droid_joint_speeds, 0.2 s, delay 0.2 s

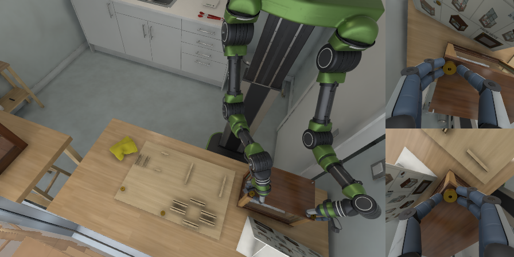R joints -30 27 83 9 -70 167, 605 99 1069, 1 0 -100, -73 -68 -1, 26, tips 0 -23 145, 12 20 146, -12 21 146. L joints 25 29 79 42 -112 93, 602 389 1069, 1 0 -100, 23 -97 0, 22, tips 0 21 144, 12 -18 146, -12 -18 146. Torso joints 786. Base. Camera 983 -137 2038, -53 -14 -83, -34 94 6

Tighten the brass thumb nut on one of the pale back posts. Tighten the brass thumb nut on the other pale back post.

[0.19, 0.14, -0.22, 1.08, -0.43, -1.69, 0.77, 0.000, -0.005, -0.001, 0.000, 0.000, 0.000, 0.000, 0.000, 0.000, 0.00, -0.31, 0.49, -0.21, 0.85, 1.29, 0.83, 0.000, 0.000, 0.000, 0.000, 0.000, 0.000, 0.000, 0.000, 0.000, 0.000, 0.000, 0.000, 0.00]
